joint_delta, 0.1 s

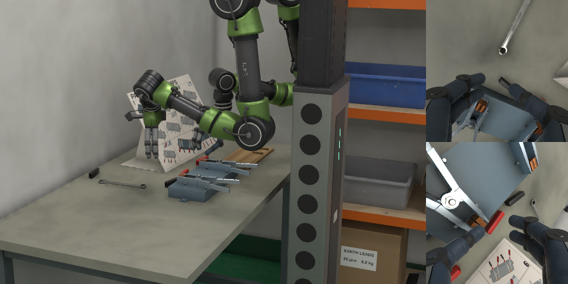R joints -46 -24 131 -2 -111 -12, 276 -4 903, 33 48 -81, 43 69 58, 32, tips 0 -25 145, 12 24 147, -12 24 146. L joints 3 -15 129 38 -97 120, 374 166 928, 0 0 -100, 37 -93 0, 32, tips 0 25 145, 12 -24 147, -12 -24 147. Torso joints 676. Base. Camera -585 1971 1549, 37 -89 -28, -92 -39 0

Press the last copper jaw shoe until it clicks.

R554501493671502768499t500499500i500500500m500500500 L500500500500500500501t500500500i500500500m500500501 B500500500
